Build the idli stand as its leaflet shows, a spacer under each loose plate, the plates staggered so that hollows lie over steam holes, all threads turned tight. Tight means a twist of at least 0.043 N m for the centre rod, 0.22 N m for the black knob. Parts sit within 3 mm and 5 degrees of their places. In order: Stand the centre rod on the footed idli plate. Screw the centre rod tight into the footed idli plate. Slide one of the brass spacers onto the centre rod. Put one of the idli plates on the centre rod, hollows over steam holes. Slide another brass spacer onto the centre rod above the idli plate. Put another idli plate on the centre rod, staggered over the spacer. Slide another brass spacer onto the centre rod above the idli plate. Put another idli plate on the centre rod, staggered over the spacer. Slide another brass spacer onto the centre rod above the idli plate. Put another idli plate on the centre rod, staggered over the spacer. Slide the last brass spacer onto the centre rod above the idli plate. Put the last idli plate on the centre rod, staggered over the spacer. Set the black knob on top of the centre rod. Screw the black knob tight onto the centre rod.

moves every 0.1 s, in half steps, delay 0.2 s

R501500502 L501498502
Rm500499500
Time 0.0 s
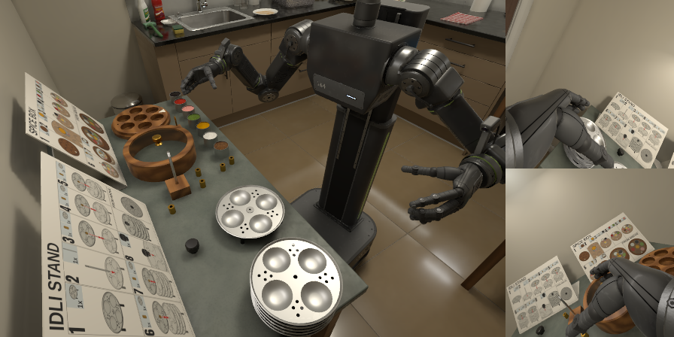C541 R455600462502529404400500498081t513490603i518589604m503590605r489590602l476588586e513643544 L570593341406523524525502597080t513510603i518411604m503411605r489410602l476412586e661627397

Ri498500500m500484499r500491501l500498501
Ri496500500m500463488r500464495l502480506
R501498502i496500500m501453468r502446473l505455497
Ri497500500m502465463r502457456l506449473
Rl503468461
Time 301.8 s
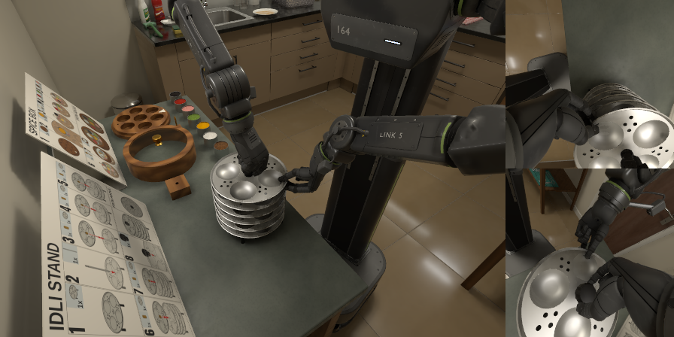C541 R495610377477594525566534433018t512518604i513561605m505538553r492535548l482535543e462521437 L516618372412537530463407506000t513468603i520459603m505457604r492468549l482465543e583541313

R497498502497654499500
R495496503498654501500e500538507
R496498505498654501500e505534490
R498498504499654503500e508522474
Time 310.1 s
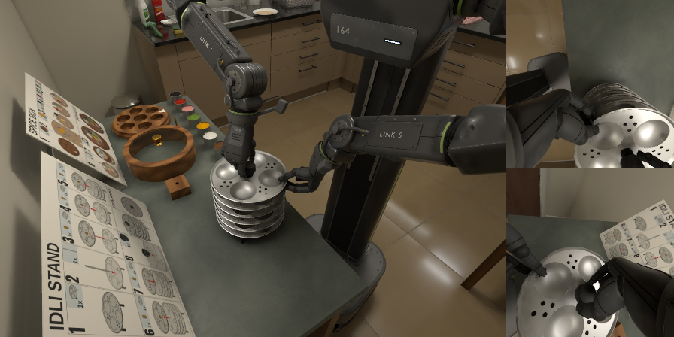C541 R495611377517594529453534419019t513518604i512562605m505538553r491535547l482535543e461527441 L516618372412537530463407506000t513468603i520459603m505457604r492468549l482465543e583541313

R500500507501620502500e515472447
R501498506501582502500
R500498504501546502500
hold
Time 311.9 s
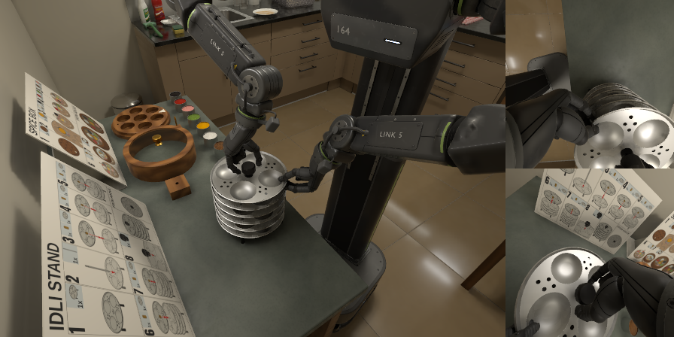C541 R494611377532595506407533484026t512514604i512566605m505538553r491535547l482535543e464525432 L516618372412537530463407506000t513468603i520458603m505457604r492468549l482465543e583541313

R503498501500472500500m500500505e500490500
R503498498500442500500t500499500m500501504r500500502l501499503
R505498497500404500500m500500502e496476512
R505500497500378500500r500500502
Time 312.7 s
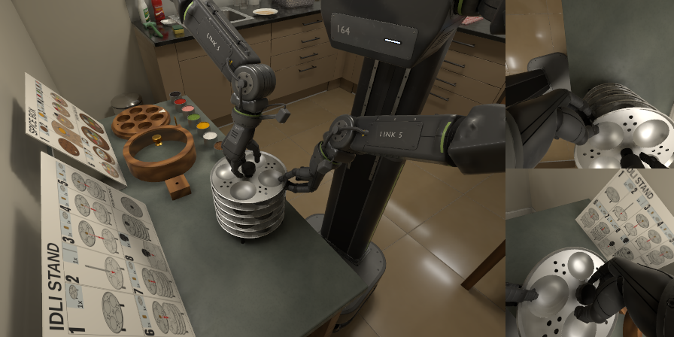C541 R495611377523594524434533433026t512512604i512566605m505536562r492534554l482533550e463521435 L516618372412537530463407506000t513468603i520458603m505457604r492468549l482465543e583541313

R507498500497348499500e497498511
R508498502497348499500e498510504
R508498502497348499500
R507498503499346498500
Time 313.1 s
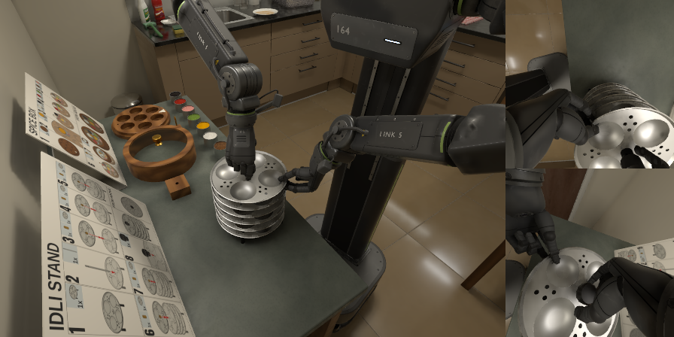C541 R495611377498594534505534406026t512512604i512566605m505536562r492534555l482533550e461521439 L516618372412537530463407506000t513468603i520458603m505457604r492468549l482465543e583541313

R508498505499346498500
R506498506499346498500
R504498507499346498500
R504498507499346498500e511518468
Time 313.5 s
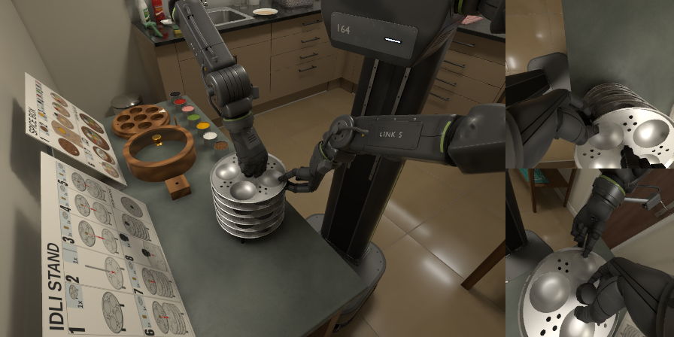C541 R495611378474594521573534441026t512512604i512566605m505536562r492534555l482533550e462523437 L516618372412537530463407506000t513468603i520458603m505457604r492468549l482465543e583541313

R502498508499346498500e514510461
R502500508499346498500e517500455
R500498507500346500500e519492454
R497500507500348500500
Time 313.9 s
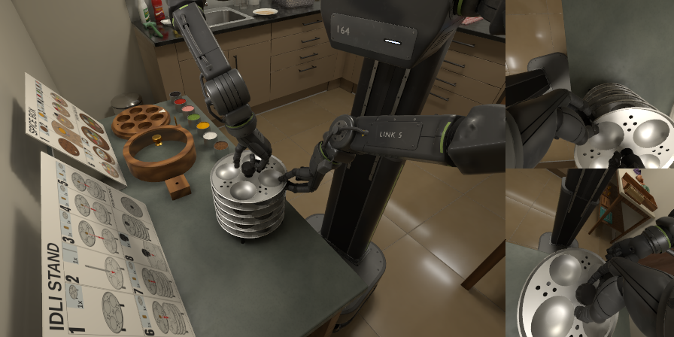C541 R495611378468594495593533515026t512512604i512566605m505536562r492534555l482533550e463526433 L516619372412537530463407506000t513468603i520458603m505457604r492468549l482465543e583541313

R497498507501360502500e517488462
R496500505501380502500
R498498504501418502500
R499498503501454502500
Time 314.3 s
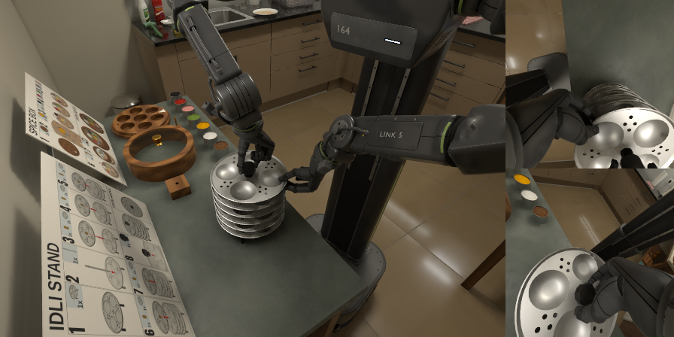C541 R495611378483595473552532579026t512512604i512566605m505536562r492534555l482533550e466525427 L516618372412537530463407506000t513468603i520458603m505457604r492468549l482465543e583541313

hold
hold
R501500502
hold
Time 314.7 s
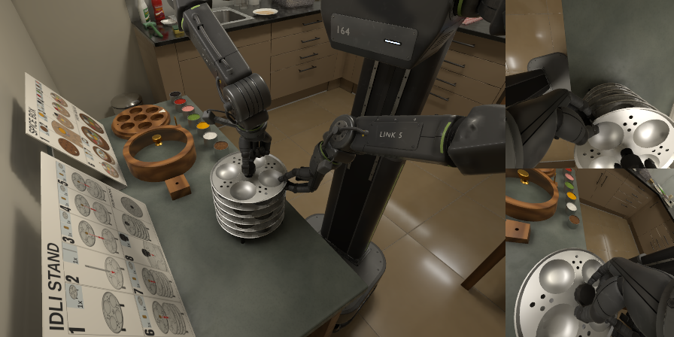C541 R495610378493595469521532592026t512512604i512566605m505536562r492534555l482533550e467524425 L516618372412537530463407506000t513468603i520458603m505457604r492468549l482465543e583541313

hold
Rt500505500i500495500
R501500502
Rt500505500i500494500
Rt500504500i500494500
R501498502497500499500t501504499i501494499
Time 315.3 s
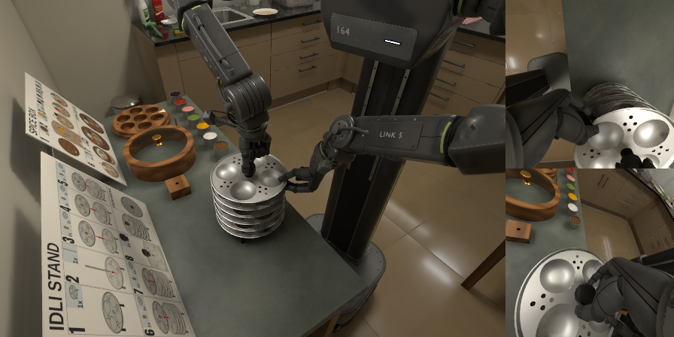C541 R495611378493595469520532593022t512515604i512563605m505536562r492534555l482533550e467524424 L516618372412537530463407506000t513468603i520458603m505457604r492468549l482465543e583541313

Rt502517496i503482495m500500498r500500498l500501498
Rt503529491i505471489m500500497l501500498
R501498502500504500500t503532488i505468486r500500497l501500498
R503498501500524500500t504533488i506467486m500500497l501500498
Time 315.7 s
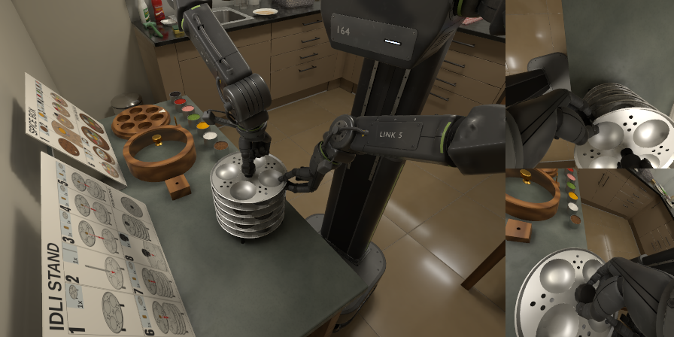C541 R495611378493594468520533592018t512518604i513560605m505536561r492534554l482533549e467524425 L516618372412537530463407506000t513468603i520458603m505457604r492468549l482465543e583541313

R505498501500550500500r500500498e497504507
R505498501500582500500m500500497r500500498l500500498
R507498500500606500500r500500498l500500498e491504520
R506498499500622500500
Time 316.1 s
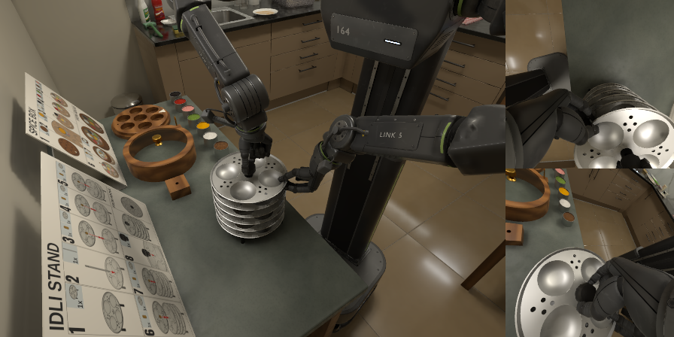C541 R495611378488595469534533588016t512519604i513560605m505536557r492534552l482533547e467524425 L516618372412537530463407506000t513468603i520458603m505457604r492468549l482465543e583541313

R505498497500628500500t504532487m500500498r500500498l500501498
R505496497499630498500e486502534
R505496497501630497500
R505496497501620497500t506531488i505467485m500501499r500501499l500501499e488492531
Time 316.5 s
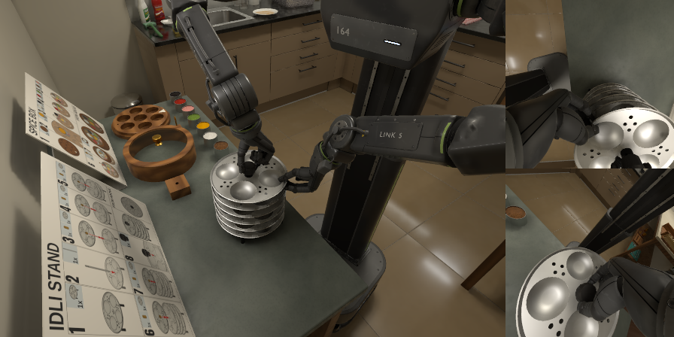C541 R495611377471594483580533549016t511520604i513560605m505536555r492534549l482534544e465525429 L516618372412537530463407506000t513468603i520458603m505457604r492468549l482465543e583541313

R503498498501606497500
R502498496499588498500
R502498499499576498500e495488515
R502498499499578498500m500501499r500501499
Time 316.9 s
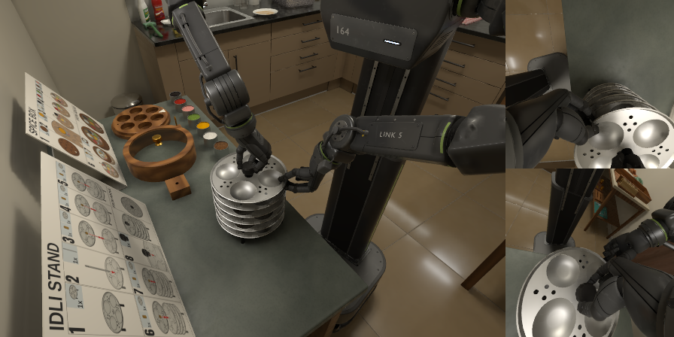C541 R495611377467594503594533491016t511520604i513560605m505537554r492534548l482535543e463525433 L516618372412537530463407506000t513468603i520459603m505457604r492468549l482465543e583541313

R501498497499584498500
R501498497499592498500
R501498497499596498500e492502521
R499498498499598498500
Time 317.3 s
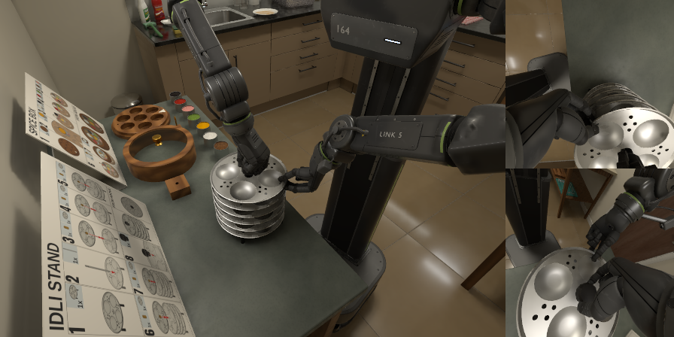C541 R495611377472594517581533452016t511520604i513560605m505538553r492535547l482535543e462522436 L516618372412537530463407506000t513468603i520458603m505457604r492468549l482465543e583541313

R499498498499598498500
R499498498499598498500t507531487r499501499
R499498498500598500500
R497498499500600500500
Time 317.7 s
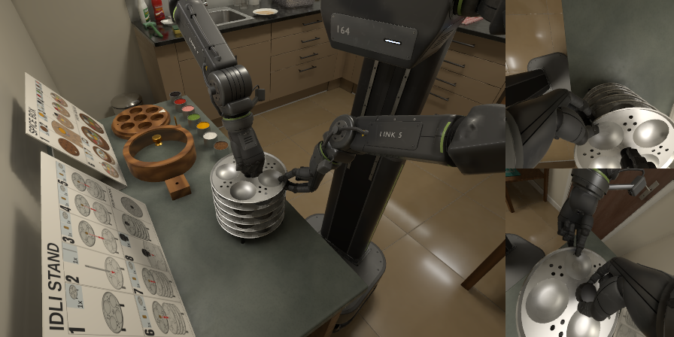C541 R495611377484594529546533417016t511520604i513560605m505538553r492535547l482535543e461522439 L516618372412537530463407506000t513468603i520458603m505457604r492468549l482465543e583541313

R497498499498600501500
R498498501498600501500
R498498501498600501500e501524502
R497498502498600501500
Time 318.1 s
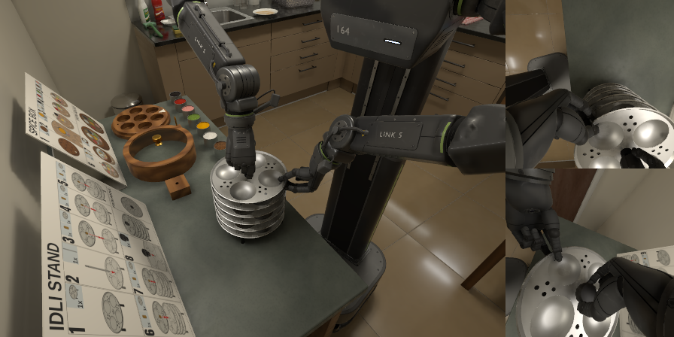C541 R495611377501594533497533406016t511520604i513560605m505538553r491536547l482535543e461525441 L516618372412537530463407506000t513468603i520458603m505457604r492468549l482465543e583541313

R497498502498600501500
R498498504500598500500t509531488i505467486e505516485
R498498504500598500500
R498498504500598500500e509502469
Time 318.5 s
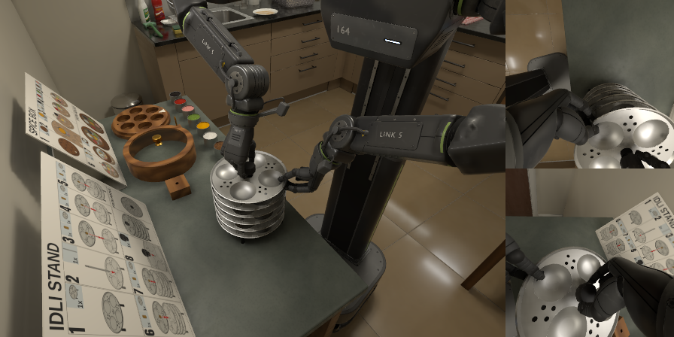C541 R495611377518594527449533421016t511520604i514560605m505538553r491536547l482535543e461530442 L516618372412537530463407506000t513468603i520458603m505457604r492468549l482465543e583541313

R499498505500598500500e510480459
R499498505501590502500e512468451
R500498504501578502500e514462450
R500498504501554502500
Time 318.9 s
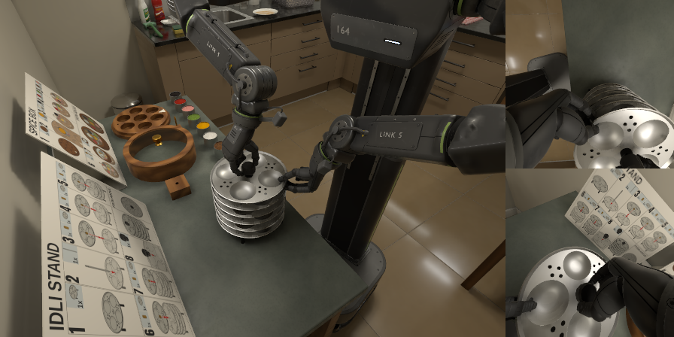C541 R495611377530594514416534458017t512519604i512559605m505538553r491536547l482535543e462530439 L516618372412537530463407506000t513468603i520458603m505457604r492468549l482465543e583541313

hold
R500498504501514502500
hold
Rt510532487i506468486
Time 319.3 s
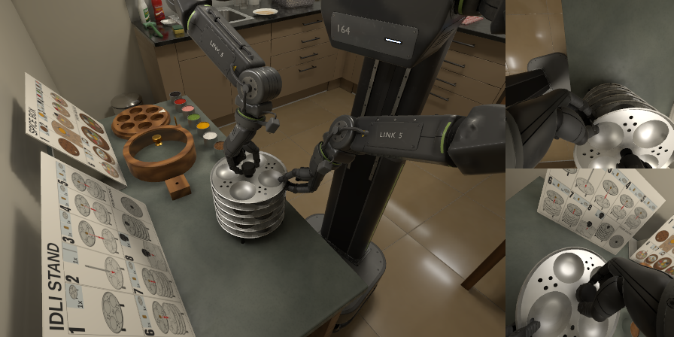C541 R495611377533594505407533483017t511519604i512559605m505538553r491536547l482535543e463526433 L516618372412537530463407506000t513468603i520458603m505457604r492468549l482465543e583541313

hold
hold
R501498502
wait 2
R501498502500514500500e505488485
R502498503500526500500e507478480
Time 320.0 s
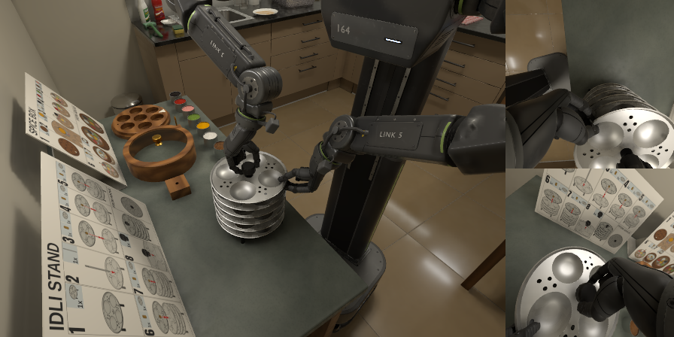C541 R495611377533594505407533484017t511519604i513559605m505538553r491536547l482535543e464526433 L516618372412537530463407506000t513468603i520458603m505457604r492468549l482465543e583541313

R500498504500536500500
R500498504501538502500t511532487
R500498504501540502500e507490480
R500498504501540502500e510482478
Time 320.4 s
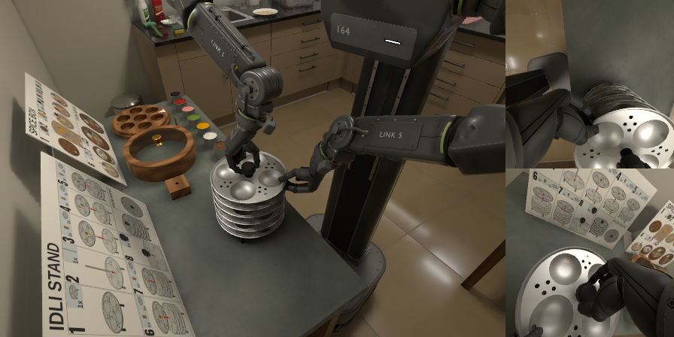C541 R495611377533594501406533496016t510520604i514559605m505538553r491536547l482535543e464524431 L516618372412537530463407506000t513468603i520458603m505457604r492468549l482465543e583541313

R500498504500542500500
R502498503500540500500
R502498503500530500500t513532487
hold
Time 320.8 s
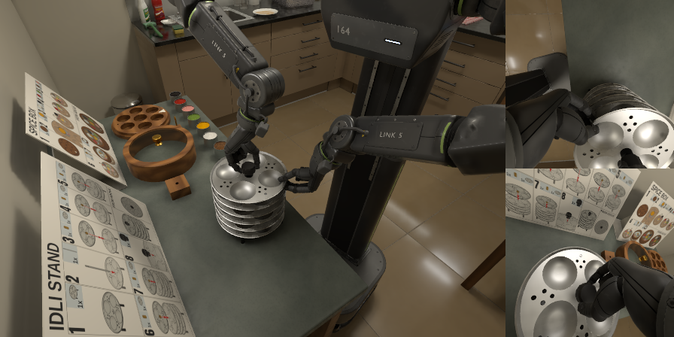C541 R495611377533594494407533516017t510519604i514559605m505538553r491536547l482535543e465522428 L516618372412537530463407506000t513468603i520458603m505457604r492468549l482465543e583541313

hold
hold
hold
hold
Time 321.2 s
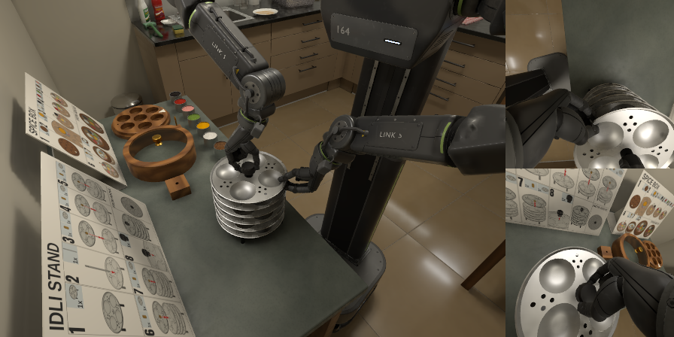C541 R495611377532594491409533524017t511519604i514559605m505538553r491536547l482535543e466522428 L516618372412537530463407506000t513468603i520458603m505457604r492468549l482465543e583541313

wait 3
Rt514533486
hold
hold
R501498502500500500500
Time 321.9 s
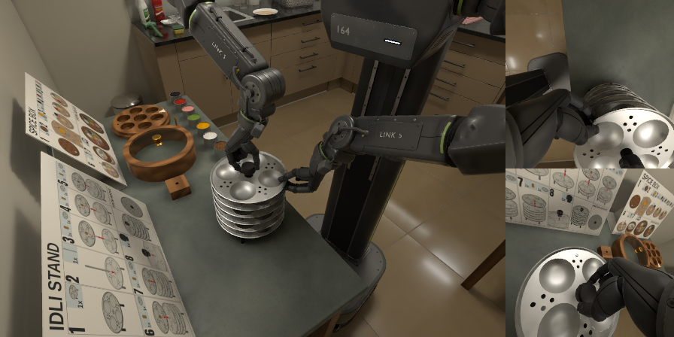C541 R495611378532594491409533524017t512519604i514559605m505538553r491536547l482535543e466522428 L516618372412537530463407506000t513468603i520458603m505457604r492468549l482465543e583541313

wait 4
Rt511527491i503473490
Rt505511498i500489498
Rt500499500i500501500
Ri500501500
Rt501499500i500501500
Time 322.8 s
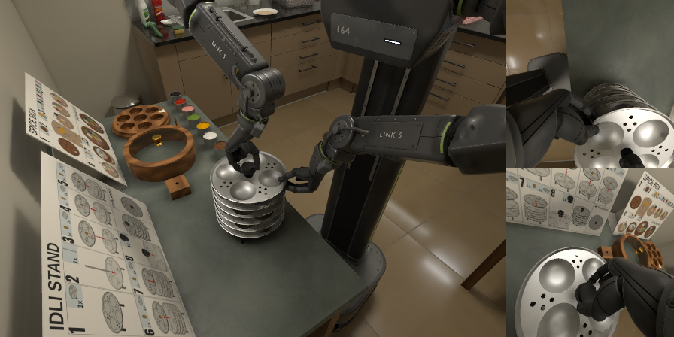C541 R495611378532594491409533523018t511518604i514560606m505538553r491536547l482535543e465522428 L516618372412537530463407506000t513468603i520458603m505457604r492468549l482465543e583541313

Rt501499500i500501500
Rt502495500i500504500m500500501r500500501l500500501
Rt502493500i500507500m500499504r500499503
Rt501495500i499505499m500498506l501498504
Rt500499500i499501499m500499506r500498505l500499503
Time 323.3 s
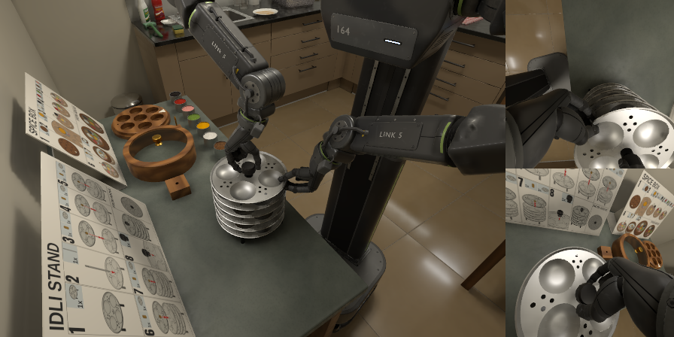C541 R495611377532594491409533524023t512515604i514563606m505538553r491536547l482535543e466522428 L516618372412537530463407506000t513468603i520458603m505457604r492468549l482465543e583541313

Ri499499500m500500505r500500503
Rm500500504r500500503l500500501
Rl501500501
Rr500500502l501500501
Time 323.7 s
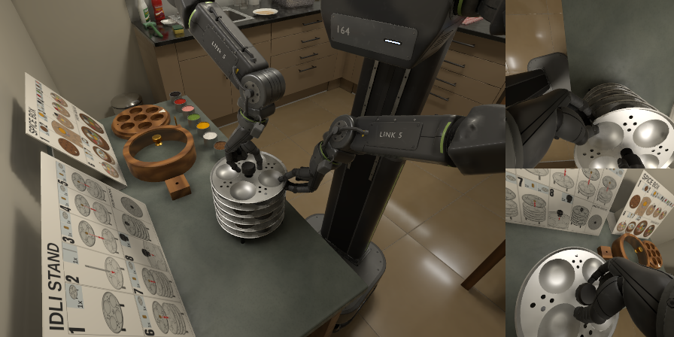C541 R495611377532594491409533524028t513511604i513567605m505537560r491534552l481534547e466522428 L516618372412537530463407506000t513468603i520458603m505457604r492468549l482465543e583541313

Rl500500501
Rl500500501
Rr500500501l500500501
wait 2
R502488503r500499501l501500501e502486496 L501498502500500500500t501485494i498505498m500507497
R502474503e504474495 Lt500499500i500501500m500501500
R504456502e503454498 L501496502t500501500i500499500m500499500
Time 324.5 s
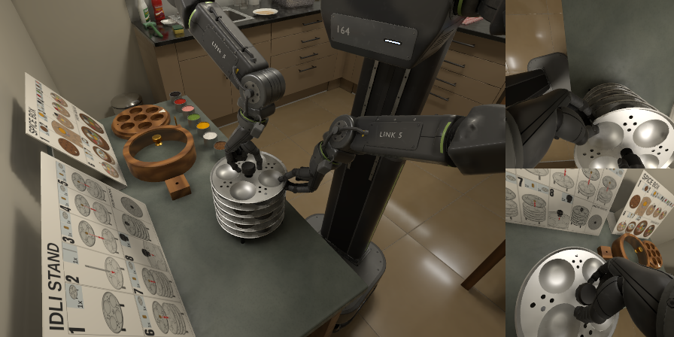C541 R495611377532594491409533524027t512512604i513567606m505536562r491535555l482534549e466522428 L516618372412537530463407506000t513468603i520458603m505457604r492468549l482465543e583541313

R502444503l500499501e502446503 L501496502t500501500i500499500m500498500
R495440515497494502500 L503494501t500501500i500498500m500497500
R488444531492486502500 L506494499t500502500i500498500m500497500
R478456553486470504500 L513494499t500508500i501491500m500490500r500500501l500501501
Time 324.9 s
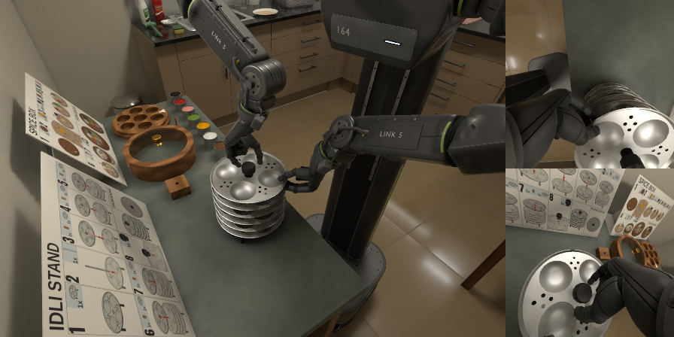C541 R495606378532594490409533524027t512512604i513567606m505536562r491534556l482533550e466517428 L516618372412537530463407506001t513470604i520456604m505456604r492468549l482465543e583541313

R470466574479456508500 L524494497t500511501i500485501m500487501r500499504l500502504
R464476592473442509500e467498662 L539494495i500487501m500488501l500501503
R461482603469436511500e473528708 L554494489l501502503
R460488608467432511500e498562749 L568490480r500500502l501501503
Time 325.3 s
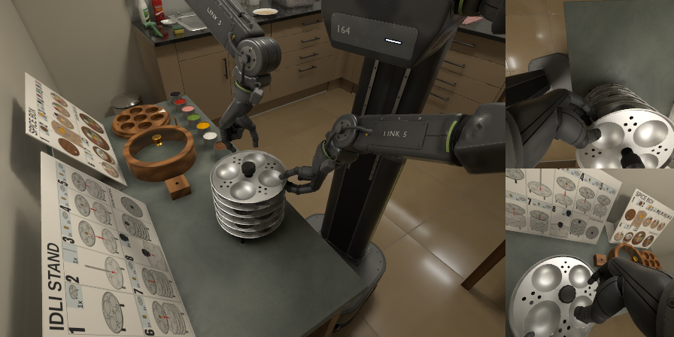C541 R492598384531594488406532510027t512512604i513567606m505536562r491534556l482533551e463510438 L518617372412537530463407506016t513476604i521448604m505447604r492468550l482466544e585540312

R459492611465432512500e535578775 L579482471t500501500e593488479
R460496613463432513500e580584781 L591476462i499499500e630490480
R459498611464432514500e619574760 L601470451r500499501l500500501e662488489
R461500605467434515500e635552713 L604472447l500500501e668484500
